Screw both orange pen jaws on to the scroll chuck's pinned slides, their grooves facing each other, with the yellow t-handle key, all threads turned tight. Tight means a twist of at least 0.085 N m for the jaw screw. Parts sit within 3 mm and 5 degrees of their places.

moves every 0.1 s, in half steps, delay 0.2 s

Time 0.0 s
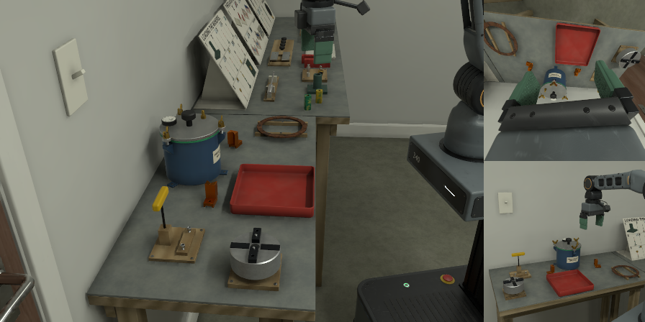C529 R538584521500600500514500401094e622533526

hold
B504500502
B514500508
B529500517
B542501525
B553502532
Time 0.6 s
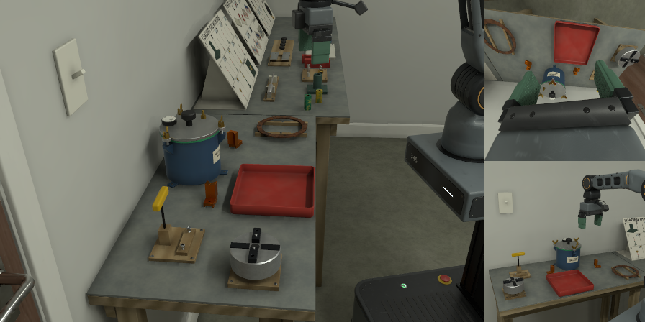C529 R533584518500600500516500401094e617533524

R499500497 B560502535
B563502535
B563502535
B559502534
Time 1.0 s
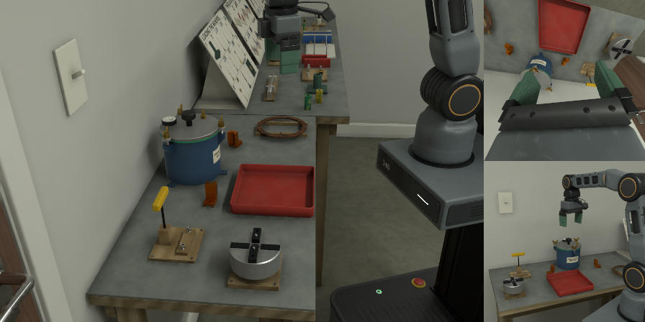C529 R511584501500600500525500403094e594533516

B551502529
B539501522
B525501513
R503498504 B511500505
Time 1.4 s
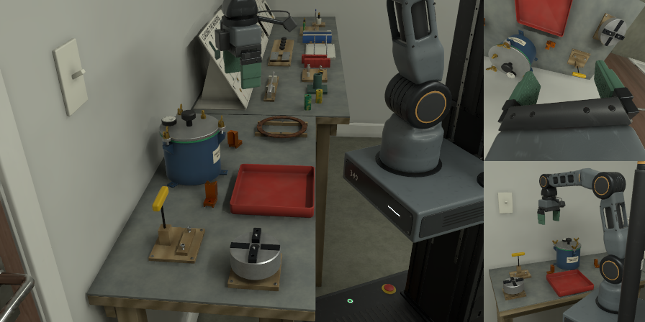C529 R493584484500600500534500406094e574533506

hold
hold
hold
hold
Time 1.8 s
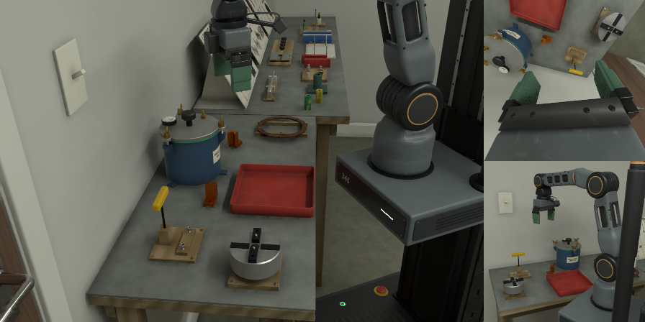C529 R491584483500600500535500406094e572533505

R496512503500512500462
R493526506500526500500
R484552510500546500500
R478570514500564500500
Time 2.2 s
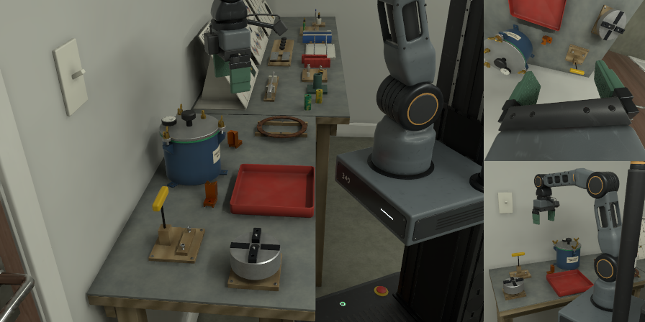C529 R490586483500600500526500404094e571533505

R474584517500576500500
R474588517500582500500
R474590517500584500500
R474590519502584501500
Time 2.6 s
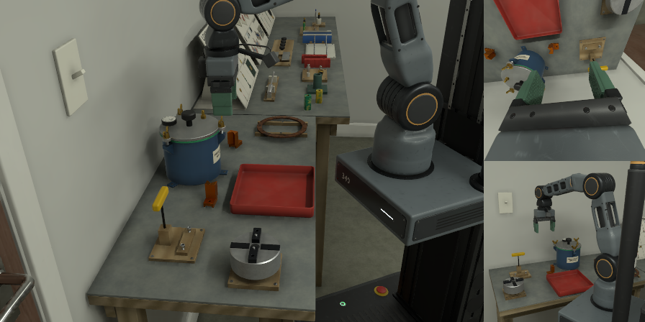C529 R485605487501600500468500405064e565535505

R474590519502582501500
R474590519499584502500
R474590519499584502500
R474590519500584500500
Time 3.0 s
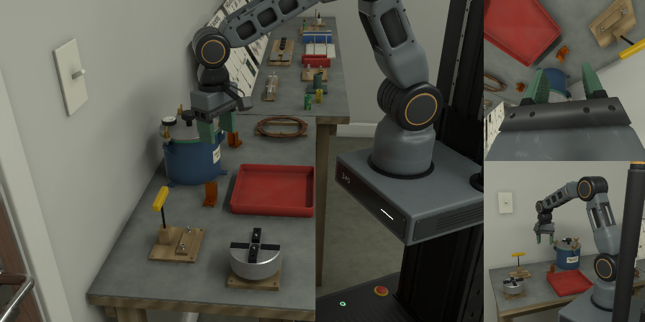C529 R480622490501600500424500434056e555539504

R474590517500584500500
R474586517501580503500
R479576517501570503500
R482564514500560500500
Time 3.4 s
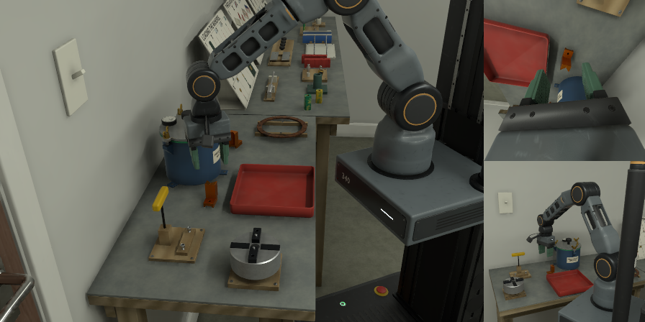C529 R474640494501600500401501488056e544546504

R487544509500544500500
R491528505500528500500
R496514503
R497504501499504502500
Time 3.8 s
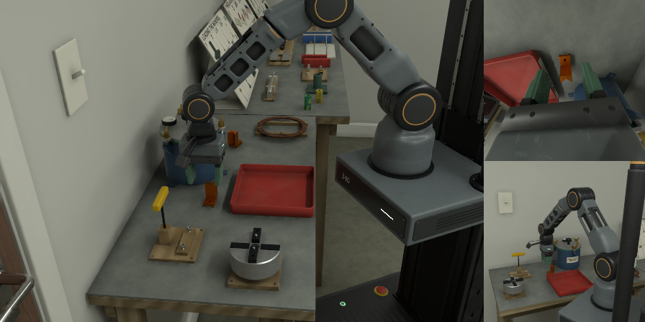C529 R471651496501600500403501523056e538551504

hold
hold
hold
hold
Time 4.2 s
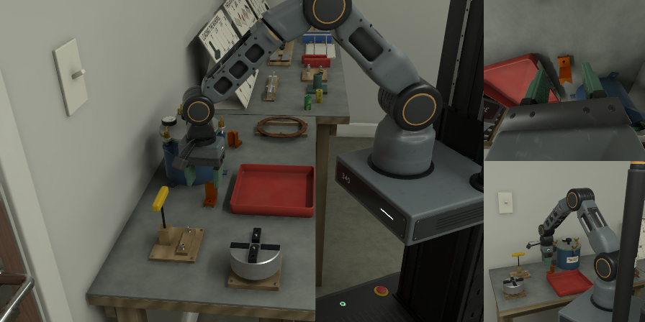C529 R471651496500600499403500524056e538551504

hold
R506506511500500500488
R510514527
R512526536
R512534536
R509536524503502499500
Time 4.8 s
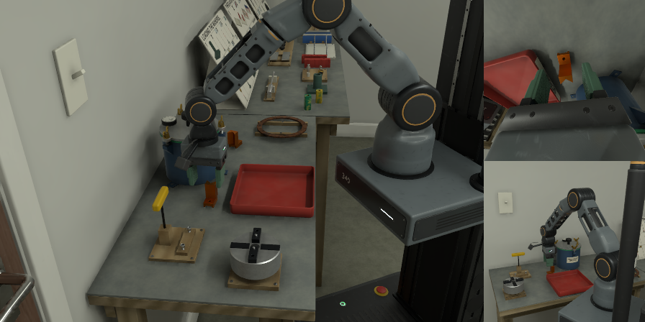C529 R473655501500600499403500524056e537551506

R504528511
R500516500
hold
hold
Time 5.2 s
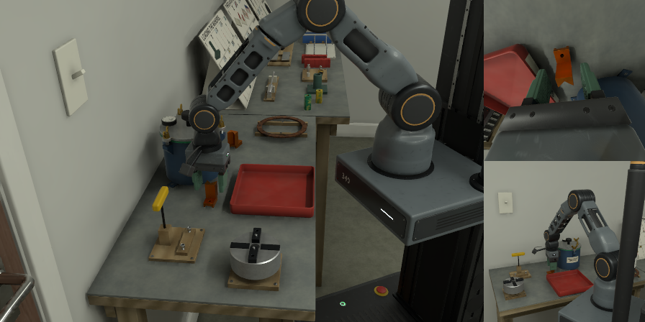C529 R473660503500600500403500525044e535553507

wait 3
R500500500500500500460
R500500500500500500460
R500500500500500500460
hold
R500500500500500500460
R500500500500500500466
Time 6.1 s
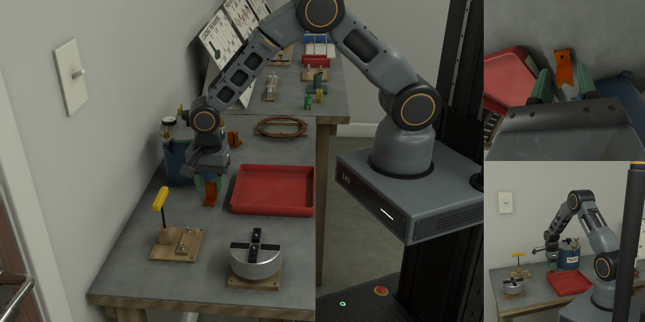C529 R473660503500600501403500525034e535553507

hold
hold
R500492500
R500478500
R503460488
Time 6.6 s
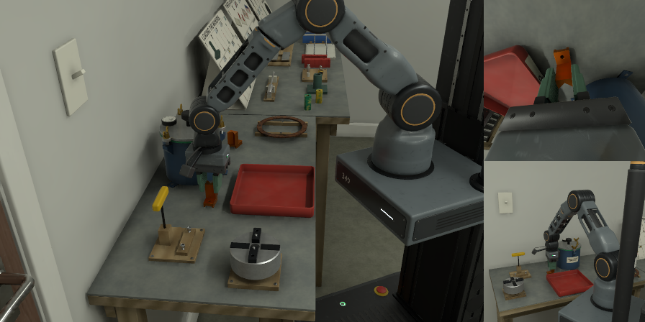C529 R473660503500600500403500525025e535553507

R510442469500498500500
R518438442
R527448415498496499500
R532462400498496499500
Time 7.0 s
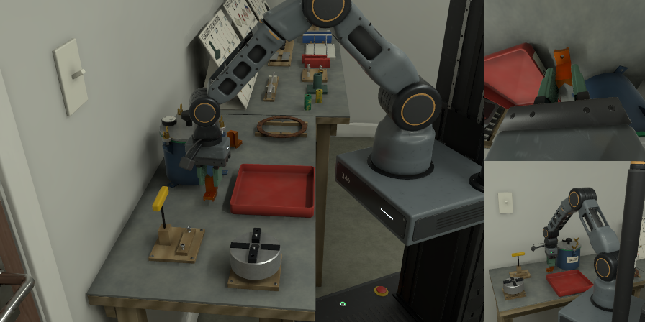C529 R475649497500600501403500524025e541548505

R533468396500496500500
R535468397500496500500
R535468397498496499500
R533470396498496499500
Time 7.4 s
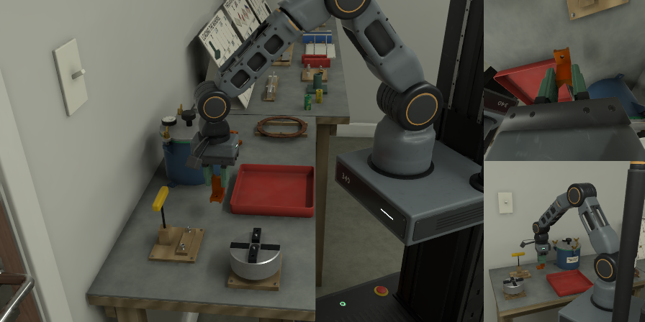C529 R481642479500600501402500521025e548544497

R533470396500496500500
R533470396500496500500
R533468396498496499500
R533472398498496499500
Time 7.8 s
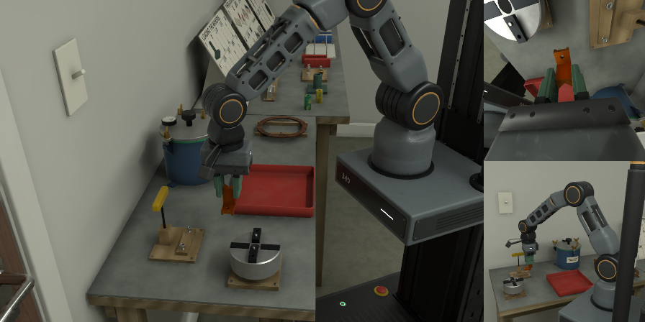C529 R490635455500600501402500518025e553543490

R532478400500496500500
R527494415500496500500
R518518442
R509532471
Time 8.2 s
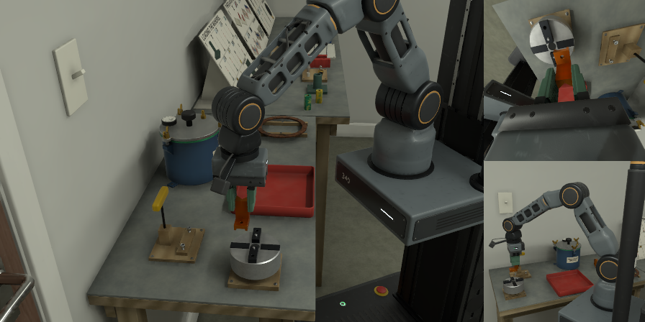C529 R496631437500600501401500515025e555544482

R503530488
R501520498
hold
hold
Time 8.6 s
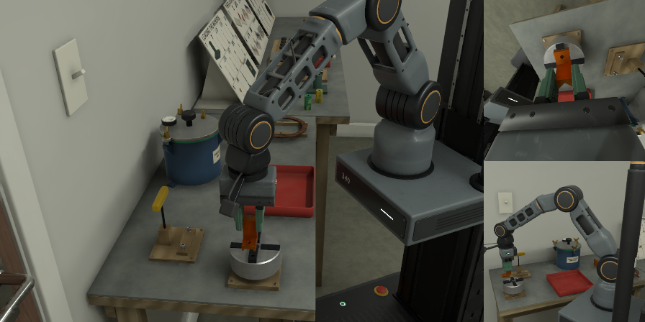C529 R497636431500600500401500515025e553547479

hold
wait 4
R502502501
R504504502
R505506503500498500500
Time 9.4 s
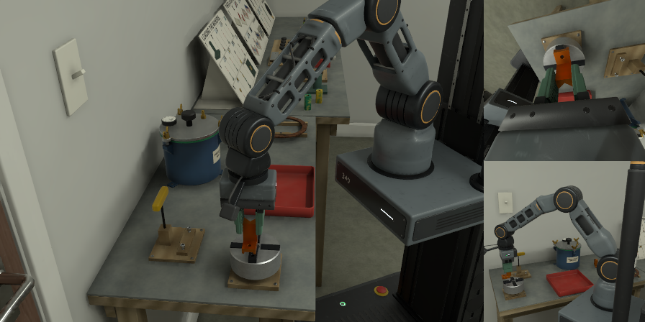C529 R497637431500600500401500515025e553547479

R505508503
R505510503
R503510504
R503510504
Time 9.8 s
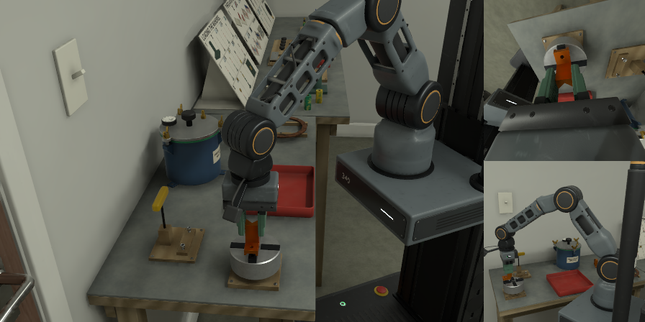C529 R499639431500600500401500514025e554547479

R502510501
R502510501
R500510500
R500512500
